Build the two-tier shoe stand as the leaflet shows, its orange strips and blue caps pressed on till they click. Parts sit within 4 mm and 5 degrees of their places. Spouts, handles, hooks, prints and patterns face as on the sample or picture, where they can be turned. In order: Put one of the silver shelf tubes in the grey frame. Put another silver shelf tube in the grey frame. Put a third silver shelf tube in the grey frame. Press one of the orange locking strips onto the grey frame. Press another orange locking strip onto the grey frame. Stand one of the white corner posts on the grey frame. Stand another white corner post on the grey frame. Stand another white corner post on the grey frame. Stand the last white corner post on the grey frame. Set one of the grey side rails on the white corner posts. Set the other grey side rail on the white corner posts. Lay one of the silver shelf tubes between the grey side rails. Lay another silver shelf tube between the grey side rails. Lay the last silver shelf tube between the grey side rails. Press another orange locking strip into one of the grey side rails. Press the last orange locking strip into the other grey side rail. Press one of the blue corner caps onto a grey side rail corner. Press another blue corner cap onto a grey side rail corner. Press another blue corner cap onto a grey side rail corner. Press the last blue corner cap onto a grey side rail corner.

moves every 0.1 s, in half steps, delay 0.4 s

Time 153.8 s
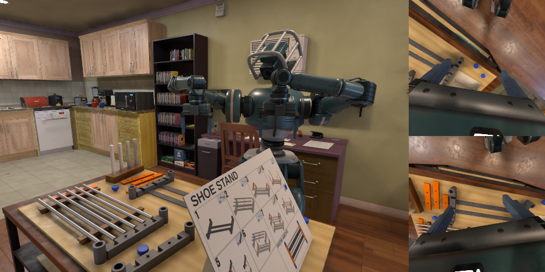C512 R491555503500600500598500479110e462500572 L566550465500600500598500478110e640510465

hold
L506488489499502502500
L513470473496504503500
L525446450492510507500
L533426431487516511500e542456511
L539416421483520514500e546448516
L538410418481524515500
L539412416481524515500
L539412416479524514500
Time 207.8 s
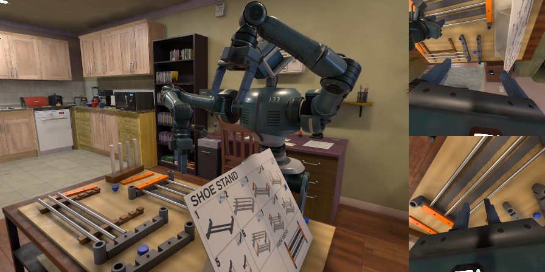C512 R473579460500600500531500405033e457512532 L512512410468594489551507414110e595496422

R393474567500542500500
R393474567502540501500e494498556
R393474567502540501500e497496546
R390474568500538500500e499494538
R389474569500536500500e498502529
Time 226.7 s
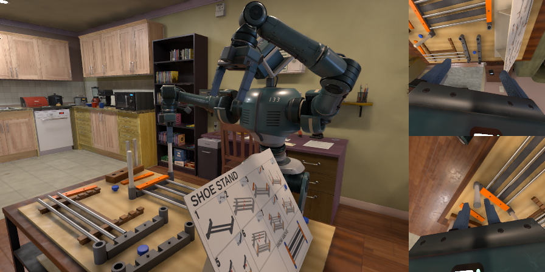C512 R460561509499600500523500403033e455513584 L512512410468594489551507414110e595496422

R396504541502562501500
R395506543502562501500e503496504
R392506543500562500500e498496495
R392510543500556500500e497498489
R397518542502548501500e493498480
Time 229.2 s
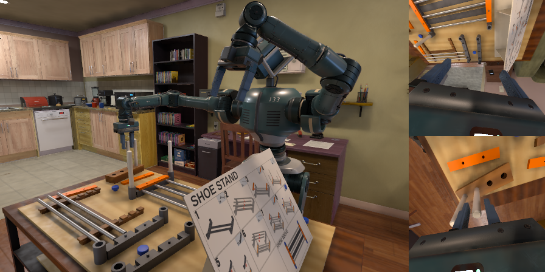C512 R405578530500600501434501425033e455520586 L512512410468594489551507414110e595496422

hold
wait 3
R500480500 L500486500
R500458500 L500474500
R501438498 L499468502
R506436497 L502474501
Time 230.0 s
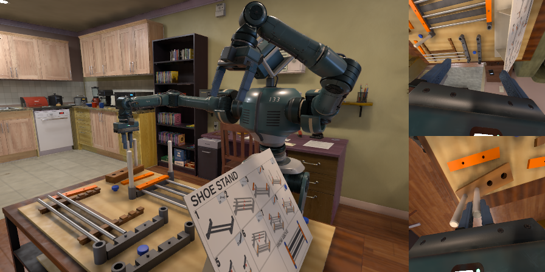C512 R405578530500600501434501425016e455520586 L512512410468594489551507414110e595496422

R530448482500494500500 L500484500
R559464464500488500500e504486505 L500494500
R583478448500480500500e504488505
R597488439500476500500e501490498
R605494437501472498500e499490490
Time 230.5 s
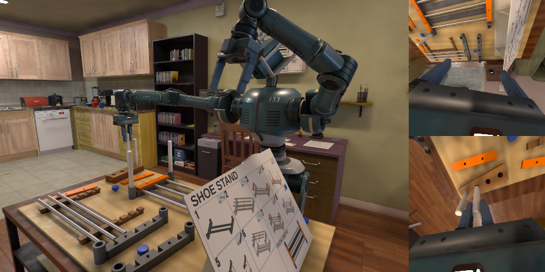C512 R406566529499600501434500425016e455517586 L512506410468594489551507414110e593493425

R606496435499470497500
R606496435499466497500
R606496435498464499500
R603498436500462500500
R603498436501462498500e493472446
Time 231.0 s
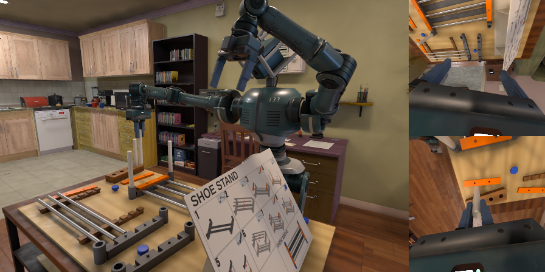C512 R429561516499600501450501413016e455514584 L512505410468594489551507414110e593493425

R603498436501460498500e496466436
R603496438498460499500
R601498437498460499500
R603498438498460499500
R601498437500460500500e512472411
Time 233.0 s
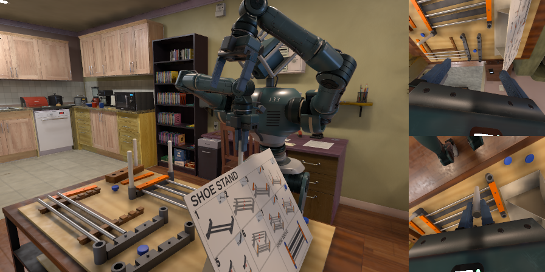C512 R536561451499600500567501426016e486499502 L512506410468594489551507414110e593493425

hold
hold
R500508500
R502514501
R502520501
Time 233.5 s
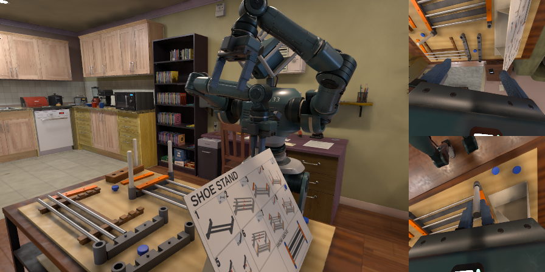C512 R544565446499600500569501428016e491501498 L512505410468594489551507414110e593493425

R500522500
R500526500
R498532499
R498538499
R498542499
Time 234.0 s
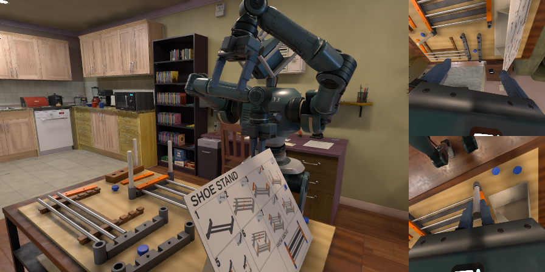C512 R544568446499600500569501428016e491503497 L512505410468594489551507414110e593493425

R498540499
R498536499
R498538499
R498536499
R498520499
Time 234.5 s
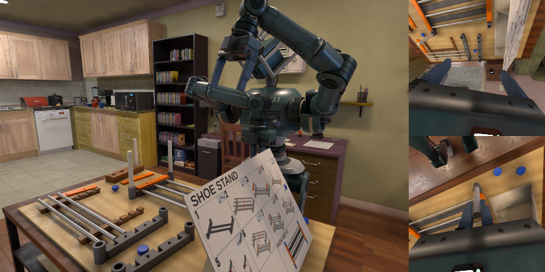C512 R544573446499600500570501428016e490505496 L512505410468594489551507414110e593493425

R498506499
R498502499
hold
hold
hold
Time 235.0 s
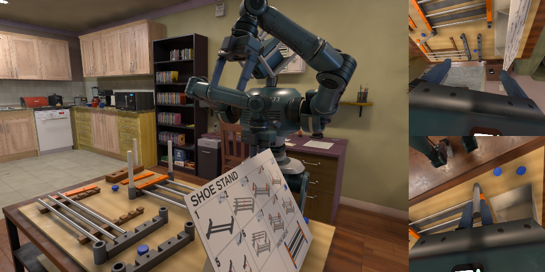C512 R544573446499600500570501428016e490505496 L512506410468594489551507414110e593493425

R498502499500500500516
hold
hold
hold
R500496500
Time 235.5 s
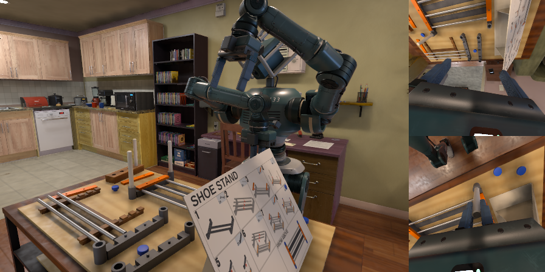C512 R544573446499600500570501428016e490505496 L512505410468594489551507414110e593493425

R500480500
R500462500
R500446500
R496438503500502500500
R481434515502510501500
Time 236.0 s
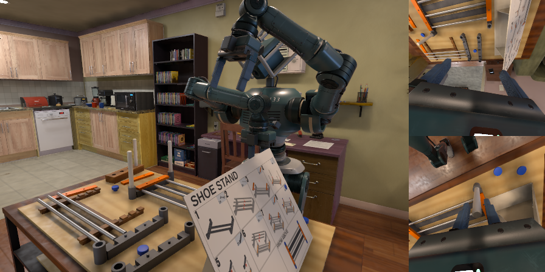C512 R544573446499600500570501428032e490505496 L512505410468594489551507414110e593493425

R459440530502522501500e472460539
R430456548503534499500e445464559
R408476564503540499500e427478574
R400490571504546500500e423488583
R400496571506550501500e431492585
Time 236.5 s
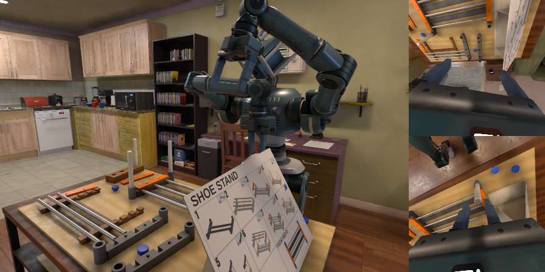C512 R541558448499600500566501425032e488497502 L512505410468594489551507414110e593493425

R404498568506552501500e439494587
R404500566506554501500e445498588
R407502566506556501500e454502589
R409502566505558503500
R409500566507558504500
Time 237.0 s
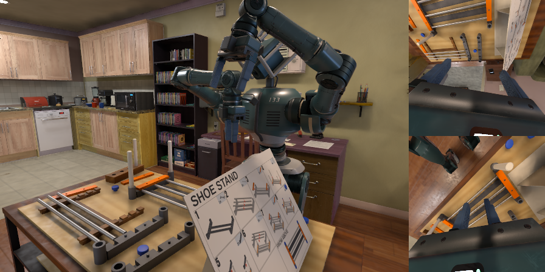C512 R518553464500600504531504405032e469493523 L512505410468594489551507414110e593493425

R410500565507558504500
R411502563507560504500
R411502563506560506500e484510580
R412502561506558506500e490510577
R411502563508560507500e492516573
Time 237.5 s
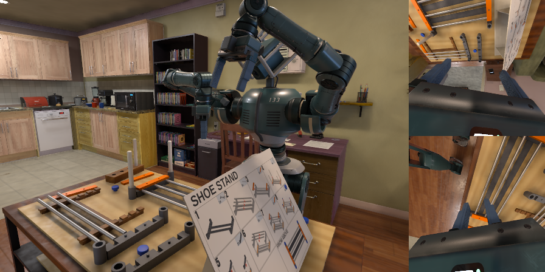C512 R494553481501600508481508402032e459495546 L512505410468594489551507414110e593493425

R411502563508560507500e495522568
R408502564508560507500e497522564
R408504564507558508500e499524561
R408504564507556508500e501524553
R408504564507554508500e502524547
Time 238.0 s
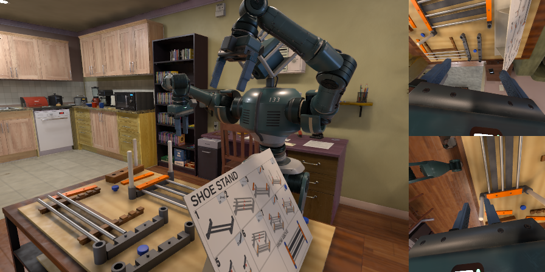C512 R471553498502599512433511427032e456500566 L512505410468594489551507414110e593493425

R404504566507554508500e504520543
R404506568507552508500
R403506570507550508500
R400508571507546508500
R398512570506542510500
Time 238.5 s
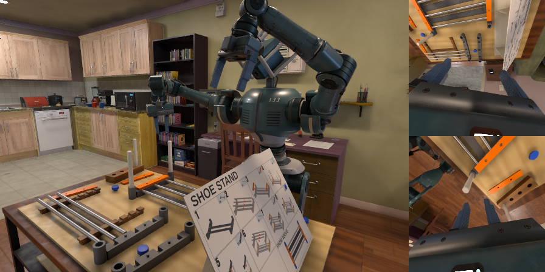C512 R447554514504599516405508470032e456506580 L512505410468594489551507414110e593493425

R399522568507534508500
R408532564505524507500
R439540542503512504500
R469540519e501506503
R489526503
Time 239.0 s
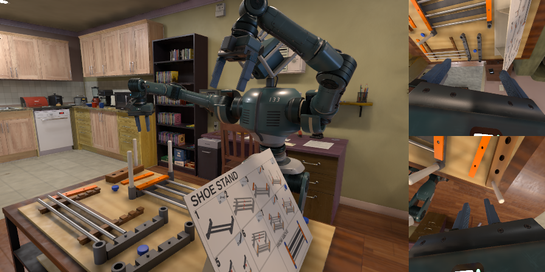C512 R421557532504598520401502513032e456511586 L512505410468594489551507414110e593493425

hold
R501502498
hold
R500504500
R501522503
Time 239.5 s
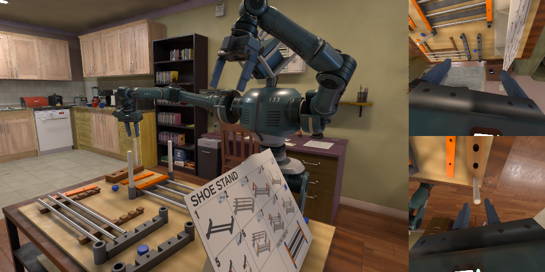C512 R410565540504598521402500521032e456513586 L512505410468594489551507414110e593493425

R502542508
R503552511
R501548510
R501536507
R500522504
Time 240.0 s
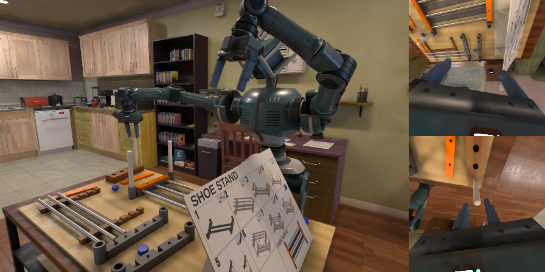C512 R410568540504598521402500520032e456514587 L512505410468594489551507414110e593493425

R502508501
hold
R500500500
R500500500500500500468
hold
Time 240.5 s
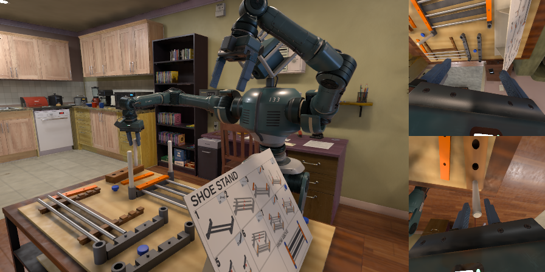C512 R411577542504598521402500520032e456517588 L512505410468594489551507414110e593493425

hold
hold
hold
hold
hold
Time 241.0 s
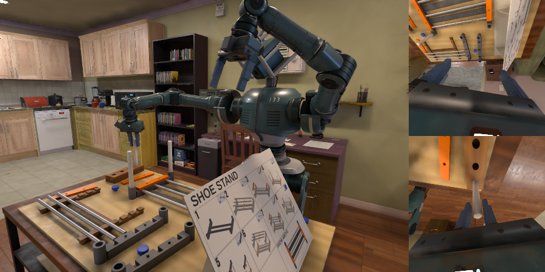C512 R411577542504598521402500520017e456517588 L512505410468594489551507414110e593493425

hold
R500480500
R500458500
R500440500
R502434496
R511438472500498500500
R522450444500494500500
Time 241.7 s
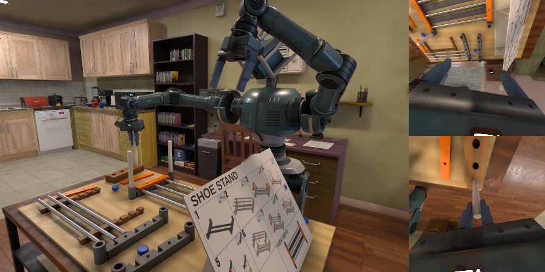C512 R411573542504598521402500520016e456517588 L512505410468594489551507414110e593493425

R533462415500490500500
R538470398500488500500
R542476391500486500500
R543478389500484500500
R543476389500482500500
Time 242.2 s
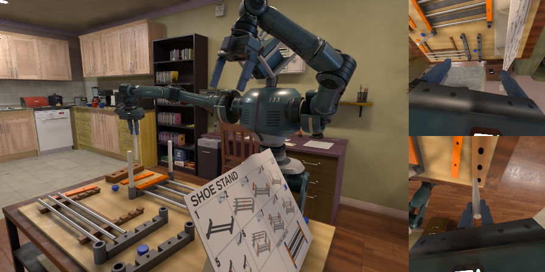C512 R415559532503598521401500516016e455511582 L512505410468594489551507414110e593493425

R542478391500484500500
R542478391498484499500
R542478391498484499500
R543480389500484500500e524478402
R542482391499484502500
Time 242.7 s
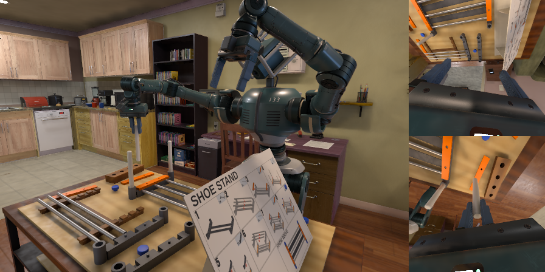C512 R426553503500598522400499503016e454504561 L512505410468594489551507414110e593493425

R540486394499486502500
R539492400500490500500
R528510429
R515522460500498500500
R502520488
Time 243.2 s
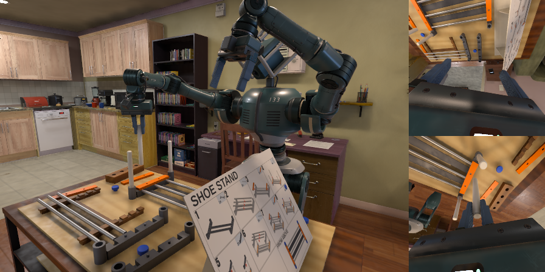C512 R436548475497598522401499489016e460500535 L512505410468594489551507414110e593493425

R501508498
hold
hold
B500500501
B499499506
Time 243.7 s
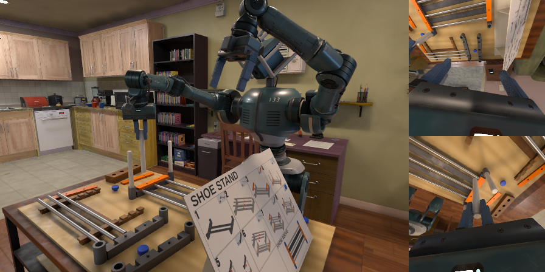C512 R440552465497598522401500486016e464502524 L512505410468594489551507414110e593493425

B498496516
B497493528
B497490540
B496488550
B495486560
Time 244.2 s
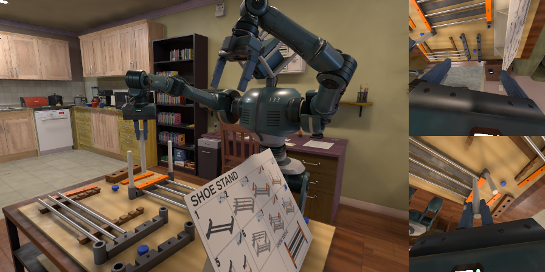C512 R441551463496598522401500485016e464502523 L514506409468594488553507415110e595493426

B494484567
B494482573
B494481578
B494480581
B494480581
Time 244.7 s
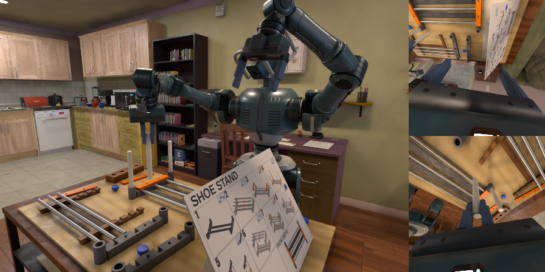C512 R453551444492597521406500466016e464502507 L535505405471594483568507427110e611493436

B493480581
B493481580
B494482575
B495484568
B495486559
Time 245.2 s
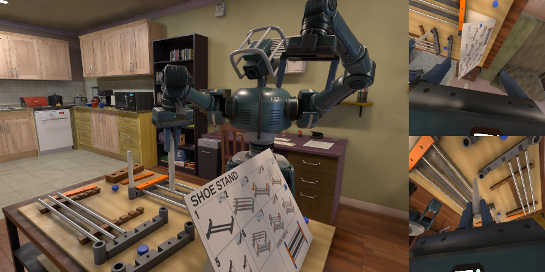C512 R478551420486597518419500441016e470502483 L567505406477594475586507449110e631493457

R498500499498500499500 B496488551
B496490541
B497493530
B498496518
hold
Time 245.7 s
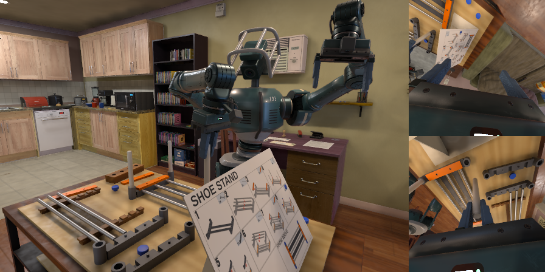C512 R503551406483598514436499423016e480502466 L593505413484594470595507471110e643493478

hold
R500500500
hold
hold
R503526499
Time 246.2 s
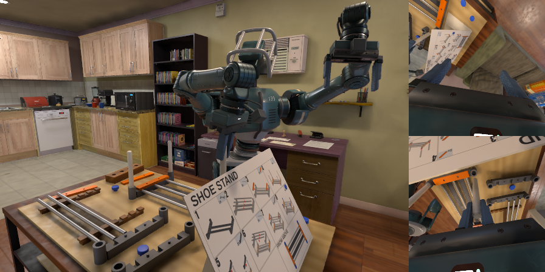C512 R510551403482598512440499420016e483502462 L599505416486594470597507476110e645493484

R506552497500498500500
R506564497
R508552498
R504532500
hold
hold
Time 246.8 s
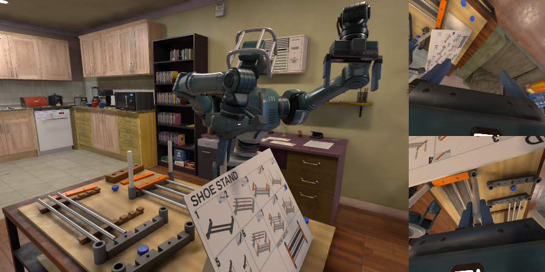C512 R510558403482598512441499419016e483505461 L599505416486594470597507476110e645493484

hold
R500506500
R500514500
R500520500
R500522500
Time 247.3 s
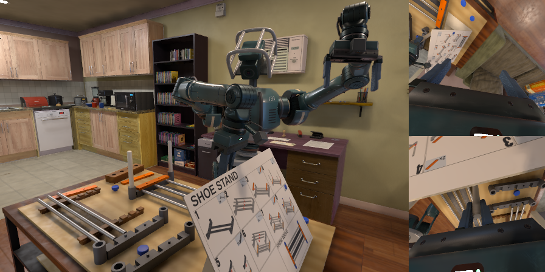C512 R511564403482598512441499419016e482507461 L599505416486594470597507476110e645493484

R500526500
R500530500
R498538499
R498546499
R498548499
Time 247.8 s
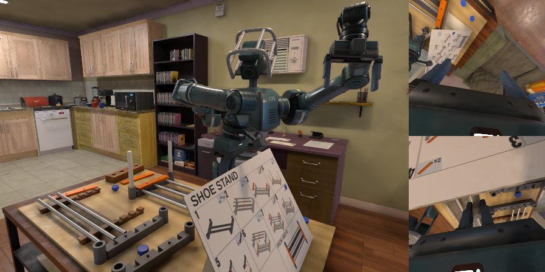C512 R511568403482598512441499419016e482509460 L599505416486594470597507476110e645493484

R498542499
R498540499
R498538499
R498522499
R498506499
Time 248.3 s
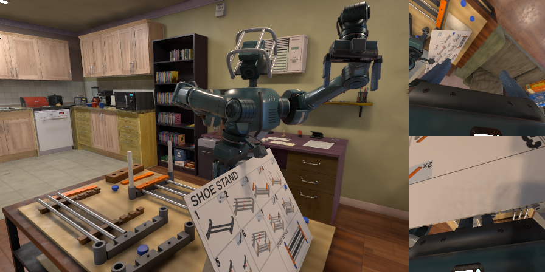C512 R511572403482598512441499419016e482511460 L599505417486594469597507476110e645493484

R498502499
hold
R500500500500500500500
hold
hold
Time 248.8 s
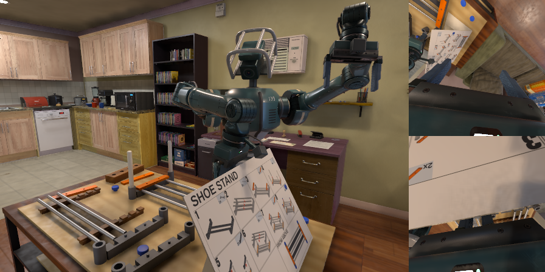C512 R511572403482598512441499419016e482511460 L599506416486594470597507476110e645493484

R500502500500500500516
hold
hold
hold
R500496500
R502480496
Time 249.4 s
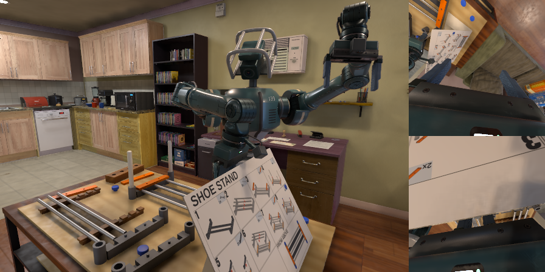C512 R511573403482598512441499419029e482511460 L599505416486594470597507476110e645493484

R506462494500500500508
R510446494
R510438494500498500500
R499426493502486496500
R482426495503474495500
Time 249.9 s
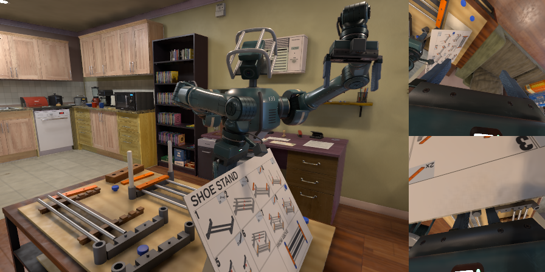C512 R512569402482598512441499419033e483510460 L599505416486594470597507476110e645493484

R449464497502460492500
R418512501503452490500
R407546499504444489500e424516522
R411554499504442489500
R419556502502440488500
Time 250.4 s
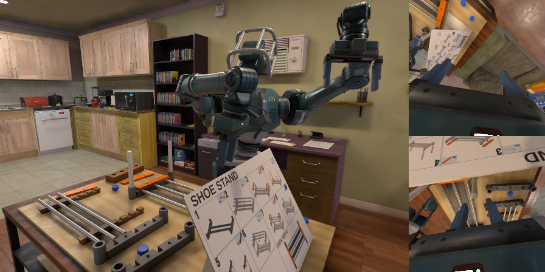C512 R508553401483598511456502410040e483504462 L599505416486594470597507476110e645493484

R422556501502438488500
R420558500501438489500
R423556499499438490500
R422558501499438490500
R420560500499438490500
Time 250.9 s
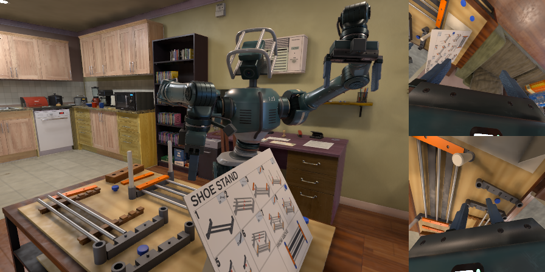C512 R486566401490599507507508401040e465511467 L599505416486594470597507476110e645493484

R418562501498440492500
R416566500497442494500
R418572501497448494500
R422574501497456496500
R444564502498474499500
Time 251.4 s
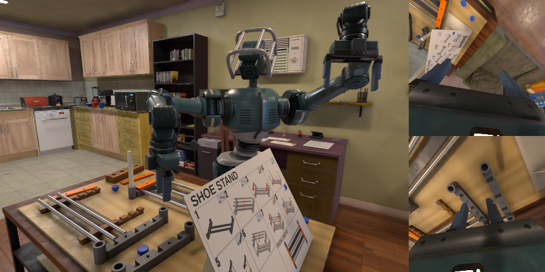C512 R466582401496600503558504419040e454519473 L599505416486594470597507476110e645493484

R472548501498488499500
R493526501
R498510499
hold
hold
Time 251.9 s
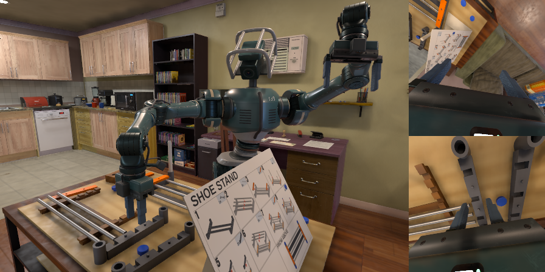C512 R450598401499600500581501441040e451528475 L599505416486594470597507476110e645493484

R502518501
R502536501
R500546500
R500542500
R500530500
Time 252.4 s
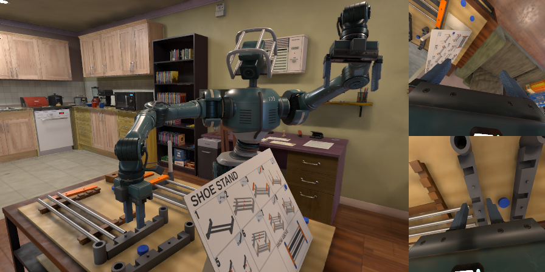C512 R449600401499600500581500441040e451529474 L599505416486594470597507476110e645493484

R500518500
hold
hold
hold
R500500500500500500460
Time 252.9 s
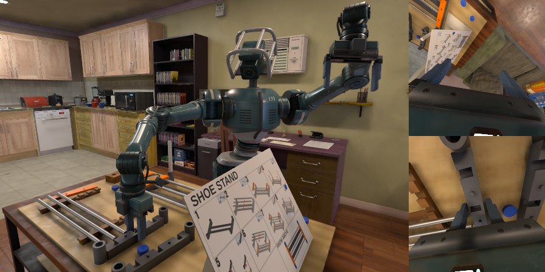C512 R449610401499600500581501441040e453534473 L599505416486594470597507476110e645493484

hold
hold
hold
hold
hold
hold
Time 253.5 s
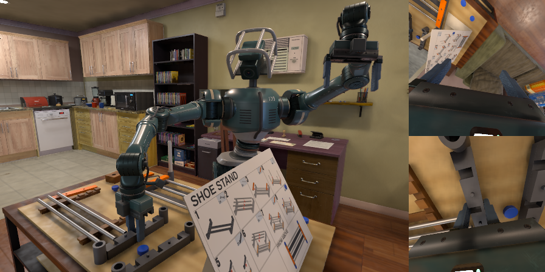C512 R449610401499600500581501441029e453534473 L599505416486594470597507476110e645493484

hold
R500482500e498484499
R502464501
R512452502
R529450509
R559442516
R585436524
R599434527
